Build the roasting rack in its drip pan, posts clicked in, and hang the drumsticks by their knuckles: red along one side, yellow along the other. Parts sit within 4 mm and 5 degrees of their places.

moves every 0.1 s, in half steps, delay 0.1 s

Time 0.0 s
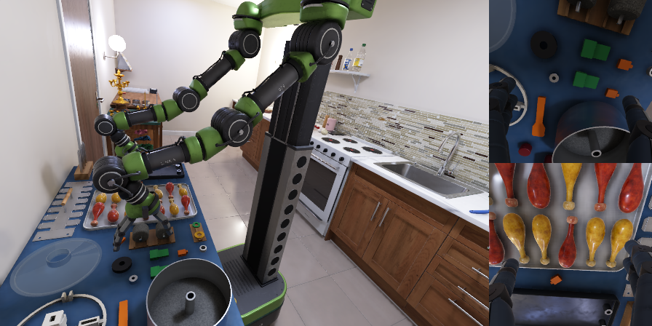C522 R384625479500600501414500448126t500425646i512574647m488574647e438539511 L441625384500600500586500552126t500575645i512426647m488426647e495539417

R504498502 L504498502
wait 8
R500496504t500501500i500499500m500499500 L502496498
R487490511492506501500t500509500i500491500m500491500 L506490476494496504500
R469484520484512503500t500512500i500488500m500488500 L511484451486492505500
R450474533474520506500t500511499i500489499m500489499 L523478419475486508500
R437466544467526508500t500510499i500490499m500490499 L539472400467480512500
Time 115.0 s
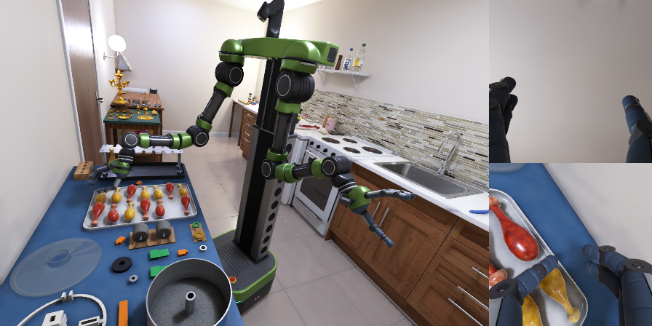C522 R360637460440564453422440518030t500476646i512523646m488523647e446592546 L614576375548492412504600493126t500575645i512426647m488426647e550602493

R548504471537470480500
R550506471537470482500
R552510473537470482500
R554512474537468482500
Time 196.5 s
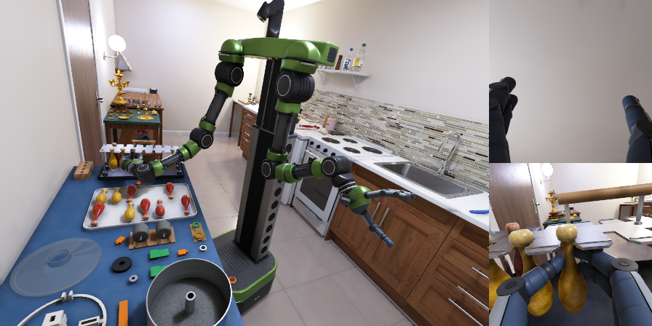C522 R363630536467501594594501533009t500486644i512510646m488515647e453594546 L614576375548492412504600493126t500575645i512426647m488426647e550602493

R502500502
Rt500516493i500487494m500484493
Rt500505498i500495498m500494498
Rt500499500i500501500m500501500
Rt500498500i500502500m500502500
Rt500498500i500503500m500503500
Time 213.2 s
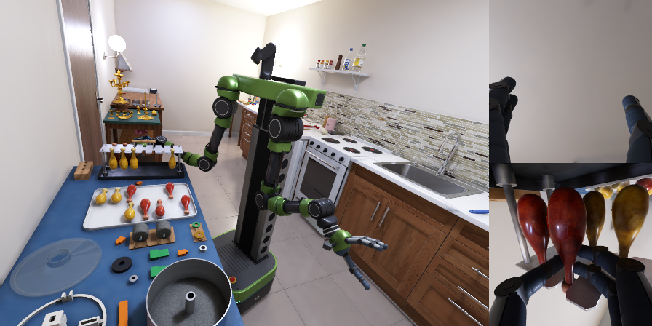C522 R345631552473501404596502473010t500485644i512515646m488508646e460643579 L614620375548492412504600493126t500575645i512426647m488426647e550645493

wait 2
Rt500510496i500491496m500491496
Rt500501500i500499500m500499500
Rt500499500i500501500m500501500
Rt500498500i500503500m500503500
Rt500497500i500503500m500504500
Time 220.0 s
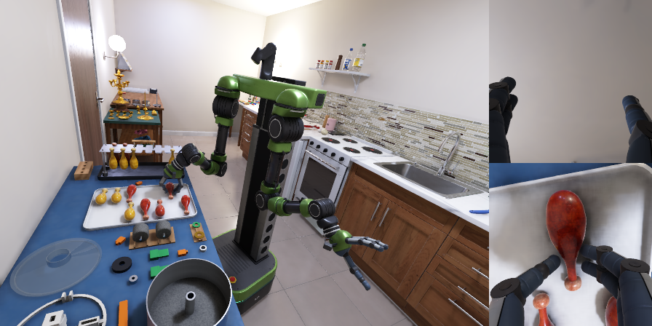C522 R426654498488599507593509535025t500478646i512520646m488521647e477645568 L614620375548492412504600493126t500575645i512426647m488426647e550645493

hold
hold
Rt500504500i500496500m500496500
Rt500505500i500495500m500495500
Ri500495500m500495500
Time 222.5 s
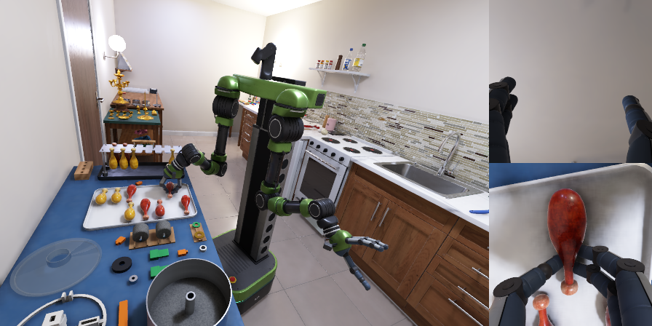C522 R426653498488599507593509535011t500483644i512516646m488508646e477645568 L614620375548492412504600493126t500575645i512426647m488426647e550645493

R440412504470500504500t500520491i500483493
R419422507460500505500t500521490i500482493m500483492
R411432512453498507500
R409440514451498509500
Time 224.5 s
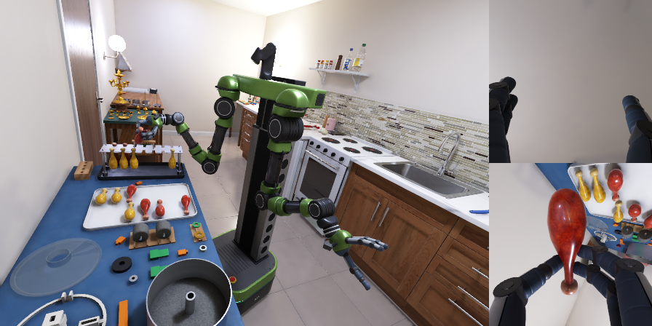C522 R377593532471537412587548492011t500484644i512515646m488507646e465644574 L614620375547492412504600493126t500575645i512426647m488426647e550645493

R453490637467502486500
R447514635469502480500
R441540626472500476500
R438562616474498474500
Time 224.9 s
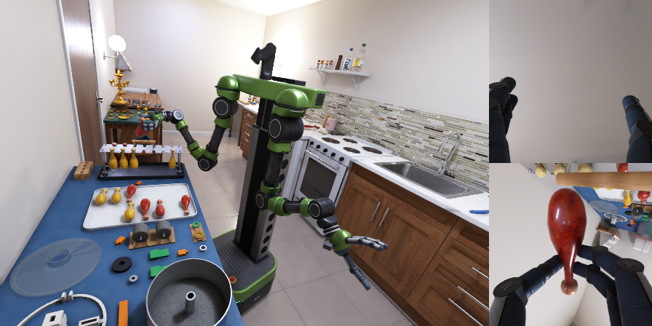C522 R369589553472522406590539482011t500484644i512515646m488508646e459643580 L614620375547492412504600493126t500575645i512426647m488426647e550645493

R437584600476498472500
R438602582476496472500
R444618560476496472500
R451630541476494472500
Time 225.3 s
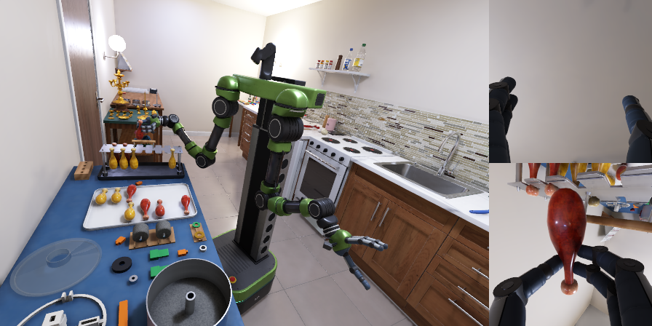C522 R359601570476512404595522479011t500484644i512515646m488508646e455641586 L614620375547492412504600493126t500575645i512426647m488426647e550645493

R463632518478496474500
R474624496481496479500
R490600475487498483500
R503566460493498489500
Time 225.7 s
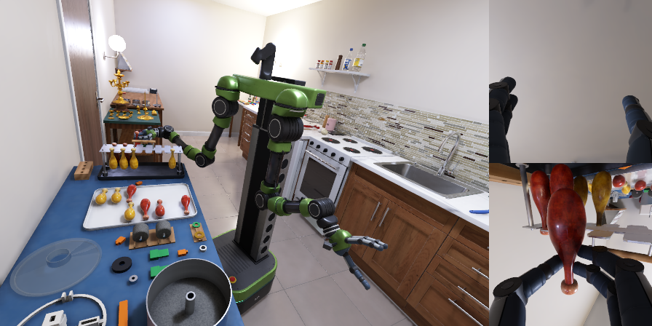C522 R352621574480502402598505481010t500484644i512515646m488508646e454641586 L614620376547492412504600493126t500575645i512426647m488426647e550645493

R509534460
R510512473
hold
hold
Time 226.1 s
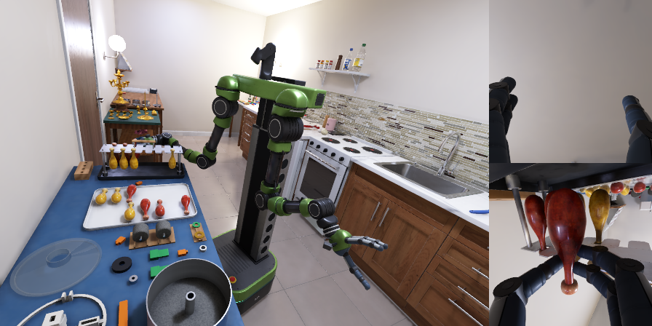C522 R352630569481500402598500481010t500484644i512515646m488508646e457642584 L614620375548492412504600493126t500575645i512426647m488426647e550645493

Ri500482492
hold
hold
hold
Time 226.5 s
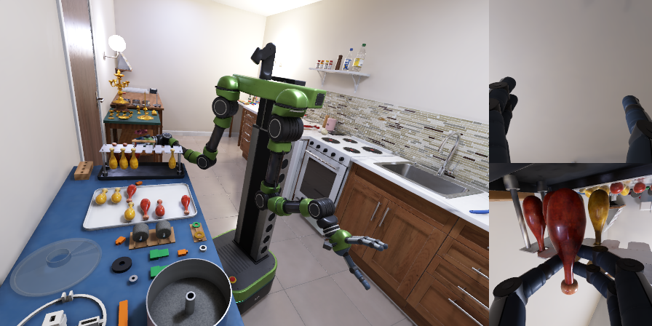C522 R353630568481500402598500481010t500484644i512515646m488507646e458642583 L614620375548492412504600493126t500575645i512426647m488426647e550645493

R502498500
R502498498
hold
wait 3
R509500491502500502500
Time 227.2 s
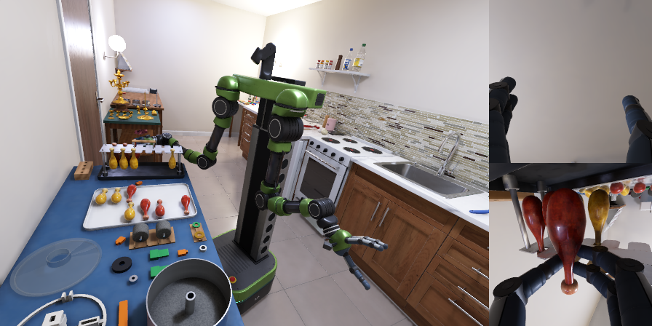C522 R353630568481500402598500481010t500484644i512515646m488507646e458642583 L614620375548492412504600493126t500575645i512426647m488426647e550645493

R515500479504500504500
R520500467
R519500463502500504500
R519498461
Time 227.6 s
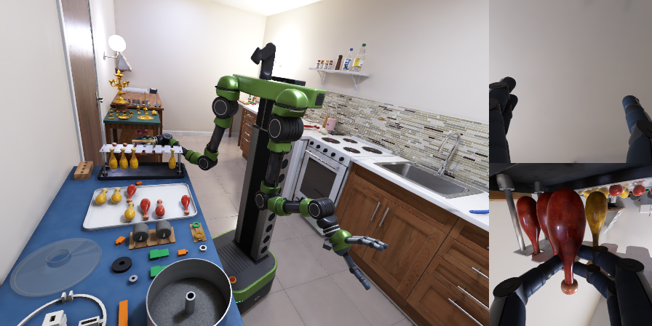C522 R355630564481501402598502481010t500484644i512515646m488507646e460643582 L614620375548492412504600493126t500575645i512426647m488426647e550645493

R517500461
R514502467
R512506473
R507504482
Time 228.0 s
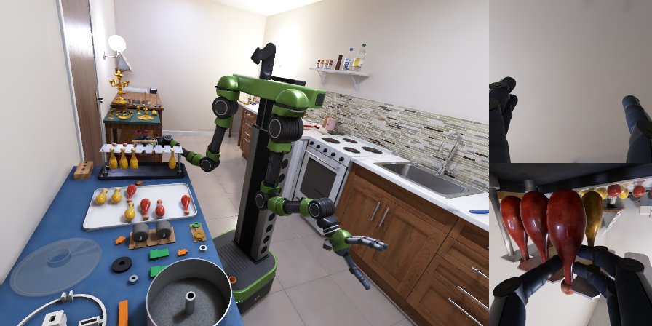C522 R357631558481501402598503481010t500484644i512515646m488507646e464644579 L614620375548492412504600493126t500575645i512426647m488426647e550645493

R505502492
hold
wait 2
Rt500511496i500490496m500491496
Rt500501500i500499500m500499500
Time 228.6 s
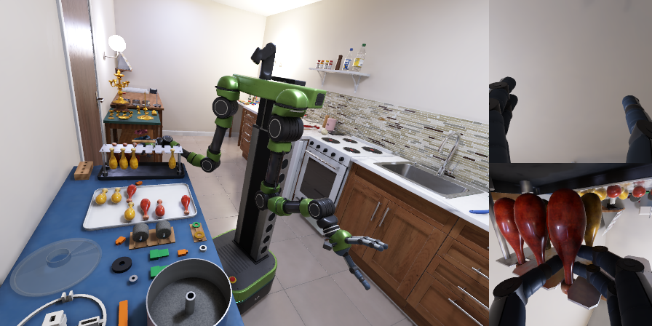C522 R357631557481501402598503481010t500484644i512515646m488507646e465644578 L614620375548492412504600493126t500575645i512426647m488426647e550645493

Rt500499500i500501500m500501500
Rt500498500i500503500m500503500
Rt500497500i500504500m500504500
Rt500494500i500506500m500511500
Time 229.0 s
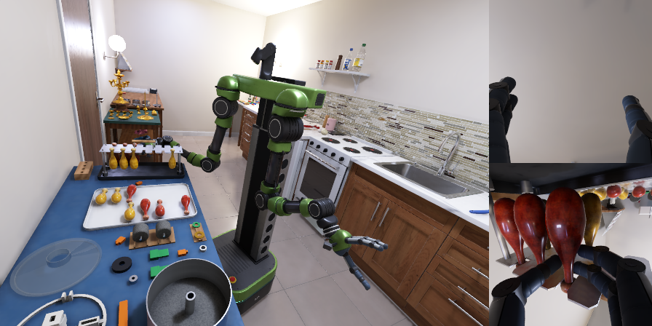C522 R357631557481501402598503481015t500481645i512517646m488510646e465644578 L614620375548492412504600493126t500575645i512426647m488426647e550645493

Rt500494500i500504500m500512500
Rt500498500i500503500
hold
hold
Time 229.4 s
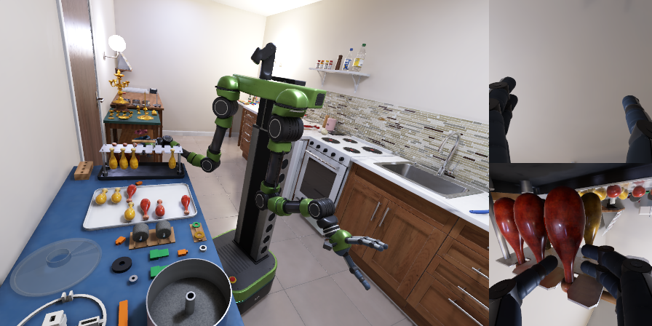C522 R357631557481501402598503481029t500475645i512522646m488521646e465644578 L614620375548492412504600493126t500575645i512426647m488426647e550645493

R503500512
R504498536
R502496560
R499490578
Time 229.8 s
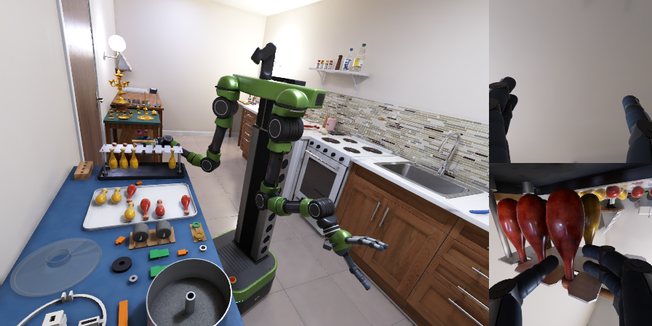C522 R358631559481501402598503481029t500476645i512523646m488523646e465644579 L614620375547492412504600493126t500575645i512426647m488426647e550645493

R503468578504496500500
R513432569508492501500
R533398548514486501500
R551378523520484501500
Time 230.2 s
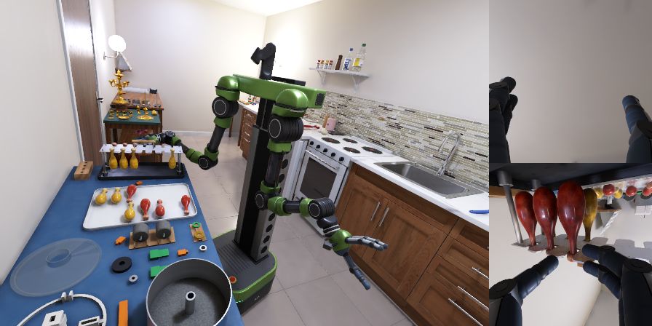C522 R358625571484503401599504484029t500476645i512523646m488523646e460643583 L614620376547492412504600493126t500575645i512426647m488426647e550645493

R569378493522482499500
R581390463524482500500
R590410438524480498500
R594430418524480500500
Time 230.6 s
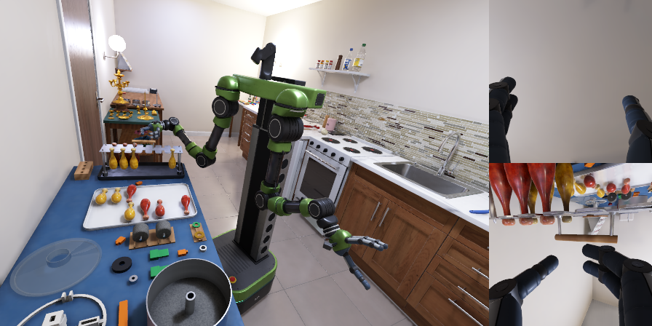C522 R369607570493516402600505493029t500476645i512523646m488523646e456641587 L614620376548492412504600493126t500575645i512426647m488426647e550645493

R595450402522480499500
R591466392520480501500
R588480384518480501500
R582492379518482503500
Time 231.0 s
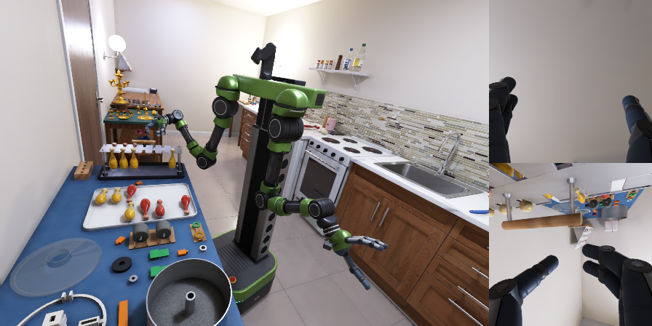C522 R384599555503528404600505504029t500476645i512523646m488523646e457642583 L614620375548492412504600493126t500575645i512426647m488426647e550645493

R575502375518482503500
R569512370518484503500
R561522368520486505500
R555532367520488505500
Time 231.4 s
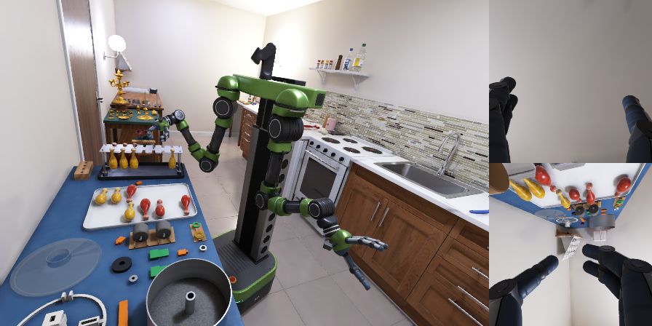C522 R395600534511538408599505514029t500476645i512523646m488523646e462644577 L614620375548492412504600493126t500575645i512426647m488426647e550645493

R549540369522488507500
R547548371525488510500
R546556375529488512500
R546564377533490512500
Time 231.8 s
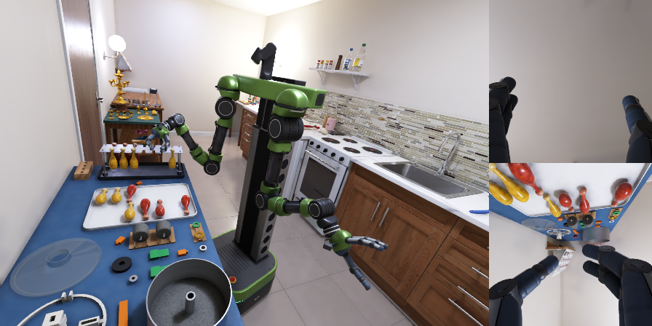C522 R403607513516550415597507522029t500476645i512523646m488523646e468645572 L614620375548492412504600493126t500575645i512426647m488426647e550645493

R544568383537490515500
R542572387541492515500
R535570394545492515500
R529566402547494515500
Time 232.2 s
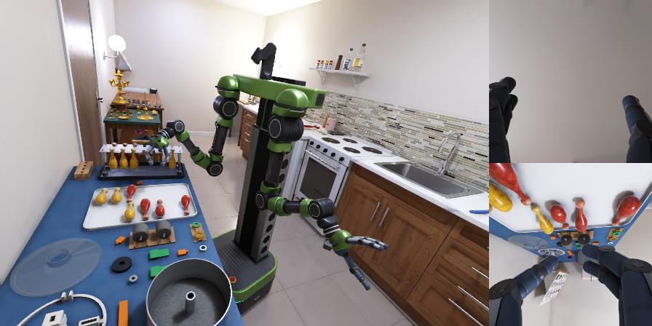C522 R410619494516567428595509529029t500476645i512523646m488523646e470645569 L614620375548492412504600493126t500575645i512426647m488426647e550645493

R522560411549496513500
R514554415549498513500
R507550418549498511500
R503544420549498509500
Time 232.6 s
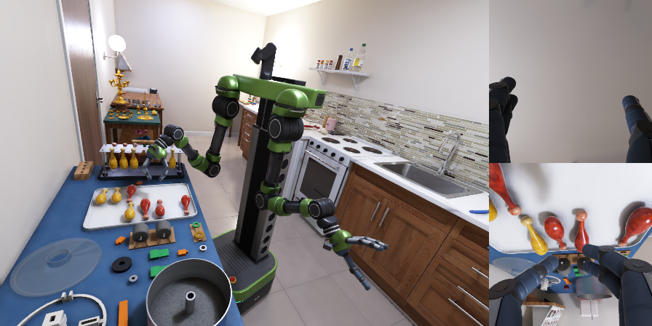C522 R413629480512585449594507533029t500476645i512523646m488523646e466644560 L614620375548492412504600493126t500575645i512426647m488426647e550645493

R499540422550498507500
R497536424550498507500
R497532424550498507500
R495528425550496507500
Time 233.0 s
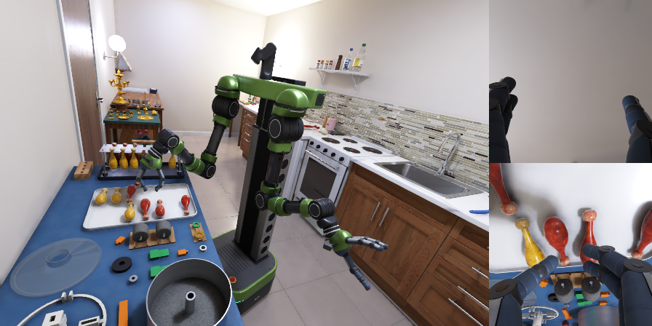C522 R412636468509596474593501536029t500476645i512523646m488523646e460639546 L614620375548492412504600493126t500575645i512426647m488426647e550645493

R497524430548496505500
R496522436546496505500
R496518446538498505500
R497514458530498504500
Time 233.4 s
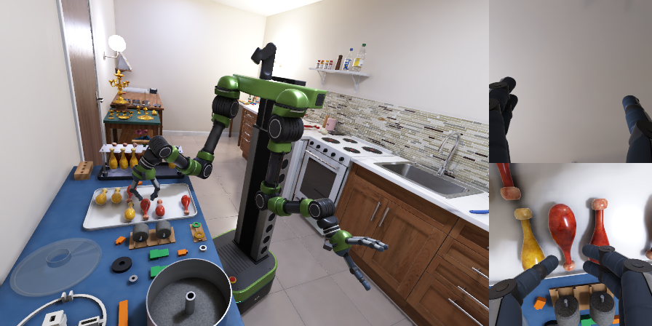C522 R412641457506600501593494537029t500476645i512523646m488523646e457632530 L614620375548492412504600493126t500575645i512426647m488426647e550645493

R498510474520498503500
hold
hold
R500500500
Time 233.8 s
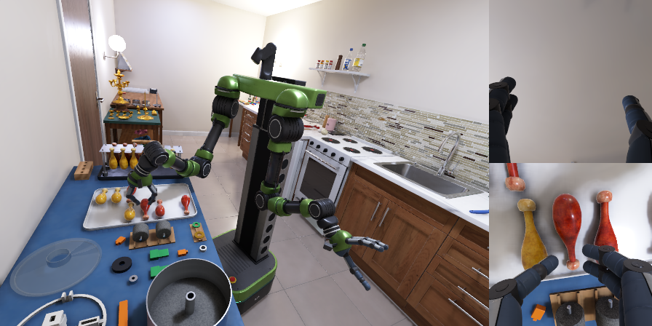C522 R411642453504599513593491537029t500476645i512523646m488523646e456627522 L614620375548492412503600493126t500575645i512426647m488426647e550645493

R500498500500500500500
hold
R500498502
hold
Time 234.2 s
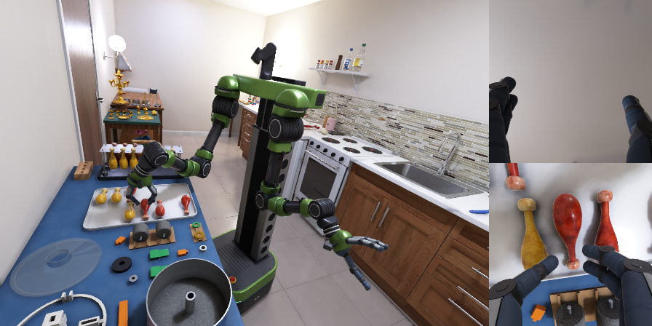C522 R411642452504599513593491537029t500476645i512523646m488523646e456626521 L614620375548492412504600493126t500575645i512426647m488426647e550645493

hold
R500498504
R498498506
hold
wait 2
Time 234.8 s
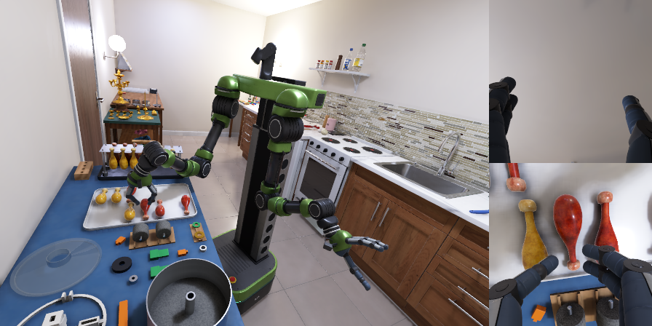C522 R411642453504599513593491537029t500476645i512523646m488523646e456626521 L614620375548492412504600493126t500575645i512426647m488426647e550645493

hold
R502518504
R504536506t500506499i500495499m500496499
R504546506500498500500t500502500i500497500m500497500
R504544506t500504499i500496499m500496499
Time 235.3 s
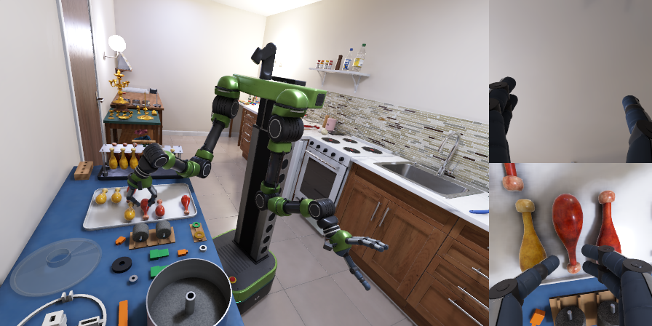C522 R411645453504599513593491537025t500479645i512521646m488521646e456627522 L614620375548492412504600493126t500575645i512426647m488426647e550645493

R502538506t500512495i500490497m500489497
R502532506t500501500i500499500m500499500
R502530506t500508498i500494499m500494499
R502524506t500494503i500504502m500505502
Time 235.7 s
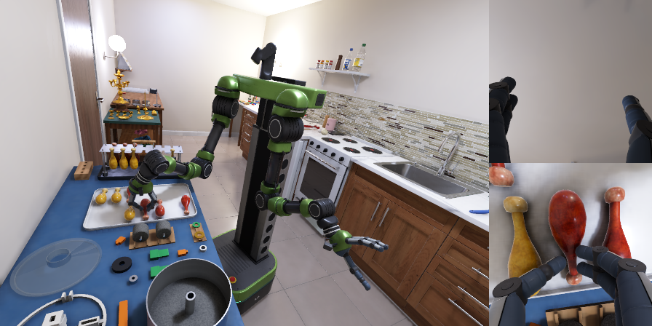C522 R411652454504599513592491538013t500485643i512515645m488515645e457629525 L614620375548492412504600493126t500575645i512426647m488426647e550645493

R502518504i500504502
Rt500493503i500505502
hold
Ri500501500
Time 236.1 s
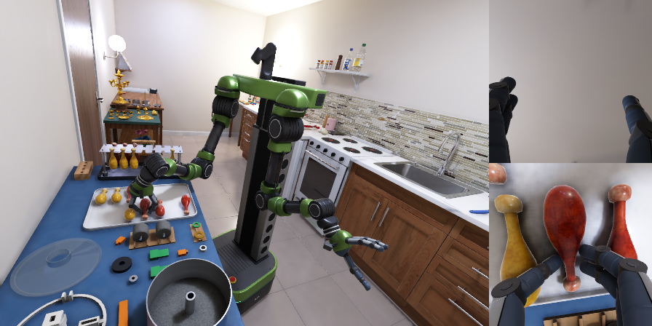C522 R412655454504599513592491538021t500480645i512519647m488519646e458630526 L614620375548492412504600493126t500575645i512426647m488426647e550645493

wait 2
R496498504500502500500
R492498505
R492498505500504500500
hold
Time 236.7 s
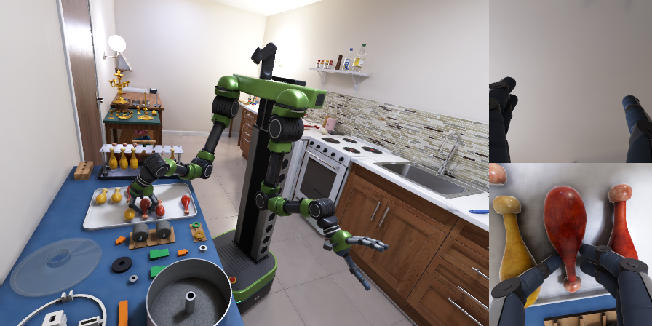C522 R411655454504599513592491537022t500480646i512519647m488519646e458630526 L614620375548492412504600493126t500575645i512426647m488426647e550645493

Ri500499500
R500498502
hold
hold
hold
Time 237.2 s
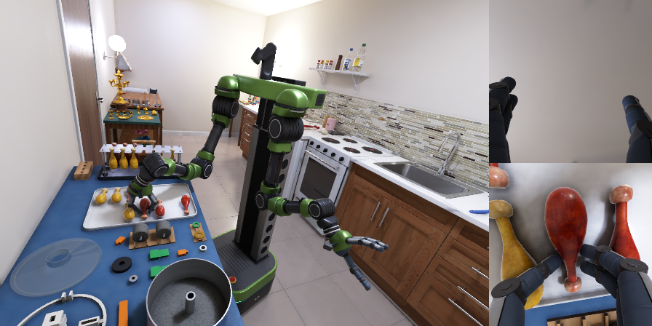C522 R411655454504599513593491536022t500480646i512519647m488519646e458630526 L614620375548492412504600493126t500575645i512426647m488426647e550645493

Rt500505500i500495500m500497500
Rt500506500m500496500
R500500502t500506500i500494500
Rt500500499i500499499m500496500
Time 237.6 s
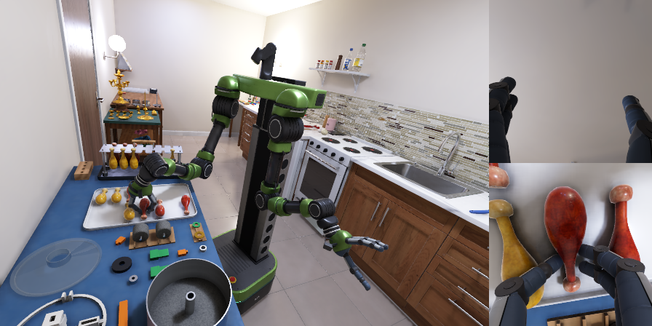C522 R411655454504599513593491536017t500483646i512517647m488516646e458630526 L614620375548492412504600493126t500575645i512426647m488426647e550645493

Rm500496500
Rm500496500
Rm500496500
Rm500496500
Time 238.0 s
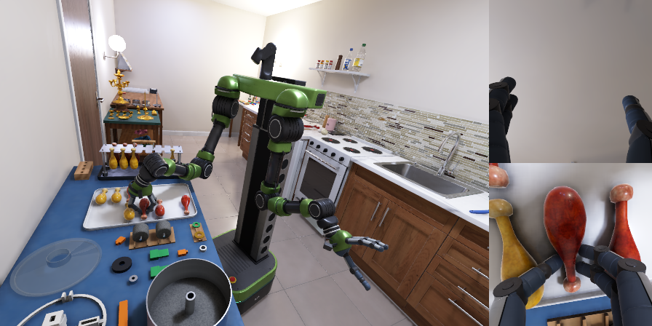C522 R411655454504599513593491536016t500482645i512517647m488512646e458630526 L614620375548492412504600493126t500575645i512426647m488426647e550645493

Rm500495500
Rt500506498i500495498m500496498
Rt500513495i500490497m500492496
Rt500518492i500487495m500489494
Rm500488494
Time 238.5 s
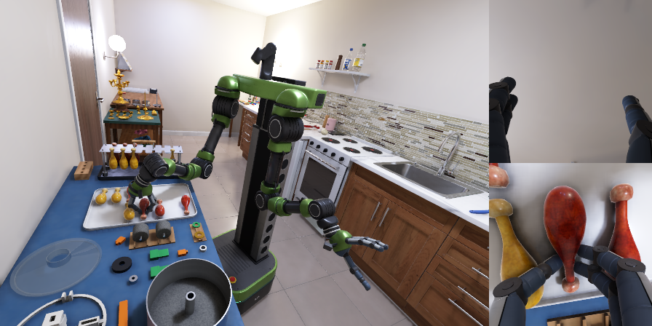C522 R411655454504599513593491536013t500483645i512516646m488510646e458630526 L614620375548492412504600493126t500575645i512426647m488426647e550645493

Rt500516493i500486495m500487494
hold
Rm500486494
Rt500516493i500485494
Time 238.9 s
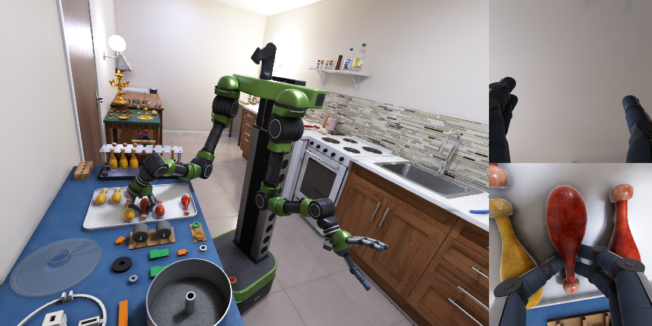C522 R411655454504599513593491536010t500485644i512516646m488510646e458630526 L614620375548492412504600493126t500575645i512426647m488426647e550645493

Rt500517493
Rm500485493
R500484502i500484494
R500458502t500518492i500483493
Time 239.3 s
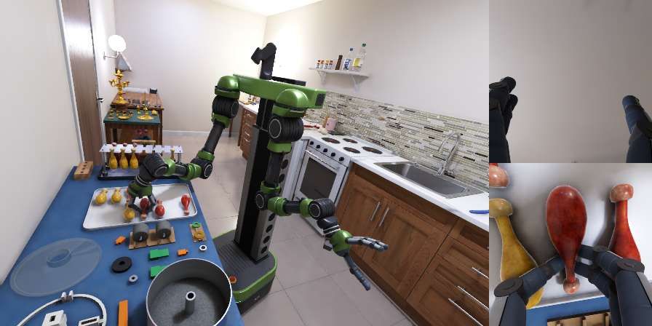C522 R411655454504599513593491536010t500485644i512515646m488510646e458630526 L614620375548492412504600493126t500575645i512426647m488426647e550645493

R497432510494500502500m500484493
R492414524482500503500
R487414543470502506500t500519491i500482492m500483492
R482426559459502507500
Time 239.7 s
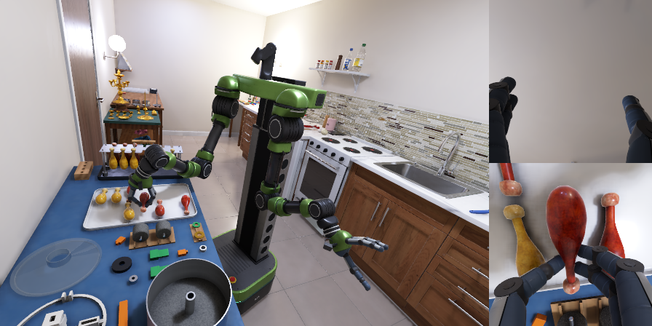C522 R410645456504600508593494536010t500485644i512515646m488510646e457629526 L614620375548492412504600493126t500575645i512426647m488426647e550645493

R479440569453502509500
R477450573451502509500
R477454577449502511500
R477456579451502511500
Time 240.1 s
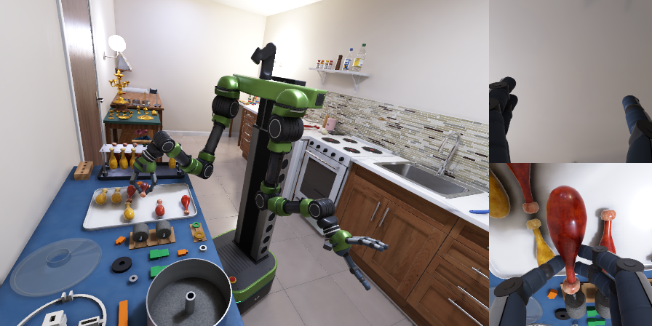C522 R406635465499598483593507535010t500486643i512515646m488510646e458635537 L614620375547492412504600493126t500575645i512426647m488426647e550645493

R475454580451502511500
R475452580451502511500
R472448582449504509500
R470444582449504509500
